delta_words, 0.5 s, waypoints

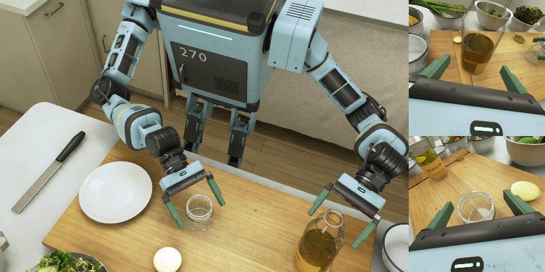R 1 865 481, 49 43 -76, -84 0 -55, 110. L 314 831 425, -65 41 -65, -70 1 71, 110. Camera 1910, 1 76 65, 100 -1 0

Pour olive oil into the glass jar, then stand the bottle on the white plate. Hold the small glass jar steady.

R left 1 down 21 away 6 tipaway 0 L left 41 down 7 near 44 tipaway 0
